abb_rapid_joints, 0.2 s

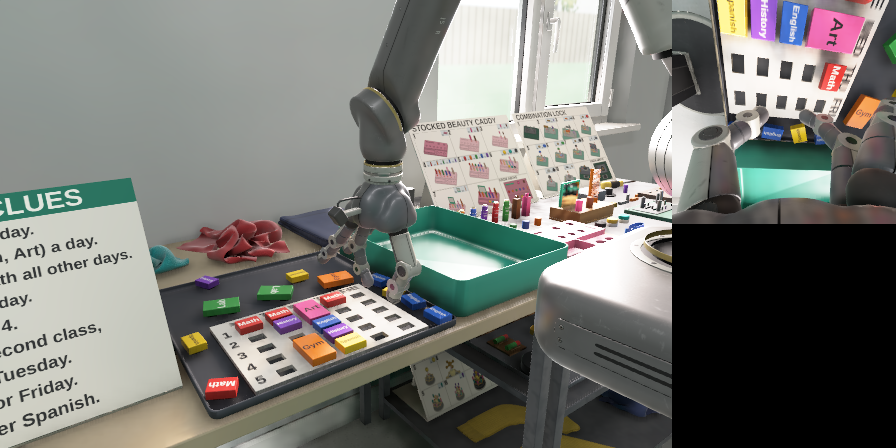R joints -40 22 -27 130 8 33 -10, 465 101 66, 6 -1 -100, 100 3 6, 41, tips 0 -33 176, 30 122 159, 0 31 178, -30 124 157. Torso joints 722. Base. Camera -83 562 387, 79 -54 -29, -57 -82 -3
MoveAbsJ [-40.0,21.6,-27.4,129.6,8.5,33.5,-10.3], vmax, fine, tool0;
g_MoveTo 41.4;
Set_thumb [0.0,-33.4,176.2];
Set_index [30.3,122.1,159.4];
Set_middle [0.0,31.3,178.4];
Set_ring [-30.3,124.4,157.2];
Set_torso [721.8];
Set_base [0.0,0.0,0.0];

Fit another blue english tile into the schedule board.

MoveAbsJ [-36.4,16.0,-27.2,138.7,8.0,29.5,-15.6], vmax, fine, tool0;
g_MoveTo 41.9;
Set_thumb [0.0,-33.8,176.1];
Set_index [30.3,125.2,156.3];
Set_middle [0.0,31.6,178.4];
Set_ring [-30.3,124.3,157.3];
Set_base [-0.1,0.0,0.0];
